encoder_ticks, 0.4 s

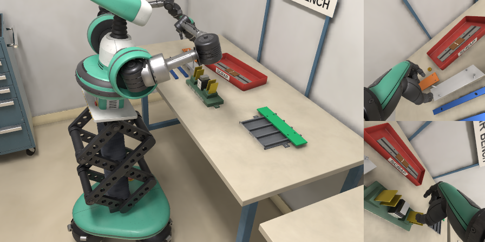R joints 115 13 -94 102 65 -102 79, 480 16 1027, 4 -35 -94, 100 0 4, 34, tips 15 13 125, 15 80 125, 6 44 73, -10 40 65, -22 40 58. L joints 108 80 -88 111 76 -68 34, 524 344 1025, 0 -1 -100, -100 0 0, 34, tips 15 -13 125, 15 -80 125, 6 -44 74, -10 -40 66, -21 -40 60. Torso joints 228. Base. Camera -258 -1314 1750, 34 74 -58, 92 -40 2
3353,2194,976,3214,2785,884,2943,34,15,13,125,15,80,125,6,44,73,-10,40,65,-22,40,58,3277,2960,1046,3314,2915,1270,2432,34,15,-13,125,15,-80,125,6,-44,74,-10,-40,66,-21,-40,60,228,0,0,2048

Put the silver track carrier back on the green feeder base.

3364,2423,994,3316,2785,956,2849,34,14,14,125,15,80,125,6,44,74,-10,40,66,-21,39,60,3220,2924,1010,3368,2819,1317,2552,34,15,-12,125,15,-80,125,6,-43,73,-10,-41,66,-21,-40,59,228,0,0,2048
